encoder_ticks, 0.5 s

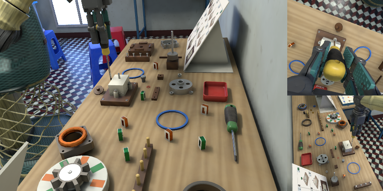R joints 135 -16 -74 110 50 -76 -65, 530 -577 213, 1 0 -100, 31 95 0, 31. Torso joints 412. Camera 562 -1341 423, 10 86 -51, 98 -16 -8
3584,1865,1203,3296,2613,1180,1314,31,412

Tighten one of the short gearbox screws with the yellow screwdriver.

3722,1932,1350,3286,2474,1282,689,21,412
